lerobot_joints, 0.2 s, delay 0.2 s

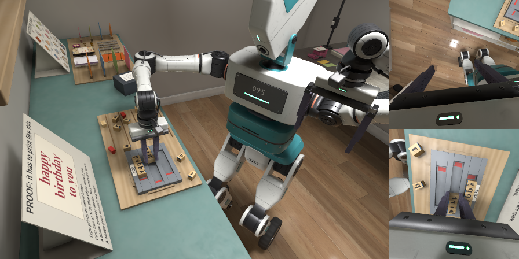R joints 92 47 -89 99 -88 93 -11, 474 -226 58, 0 0 -100, 90 -44 0, 29. L joints 151 57 -101 111 -42 115 -119, 280 265 335, 0 0 -100, 0 -100 0, 128. Torso joints 269. Base. Camera 928 330 779, -61 -48 -63, -64 76 5
{"right_j1.pos": 92.1, "right_j2.pos": 46.5, "right_j3.pos": -88.6, "right_j4.pos": 99.5, "right_j5.pos": -88.1, "right_j6.pos": 92.7, "right_j7.pos": -10.8, "right_grip.pos": 22, "left_j1.pos": 151.4, "left_j2.pos": 57.4, "left_j3.pos": -100.9, "left_j4.pos": 110.9, "left_j5.pos": -42.4, "left_j6.pos": 115.0, "left_j7.pos": -118.6, "left_grip.pos": 100, "t1.pos": 268.9, "forward.pos": 0.0, "left.pos": 0.0, "turn_left.pos": 0.0}

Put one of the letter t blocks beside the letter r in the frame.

{"right_j1.pos": 91.0, "right_j2.pos": 47.0, "right_j3.pos": -89.6, "right_j4.pos": 100.0, "right_j5.pos": -89.2, "right_j6.pos": 90.9, "right_j7.pos": -10.8, "right_grip.pos": 0, "left_j1.pos": 151.4, "left_j2.pos": 57.4, "left_j3.pos": -100.9, "left_j4.pos": 110.9, "left_j5.pos": -42.4, "left_j6.pos": 115.0, "left_j7.pos": -118.6, "left_grip.pos": 100, "t1.pos": 269.1, "forward.pos": -0.2, "left.pos": 0.0, "turn_left.pos": 0.0}
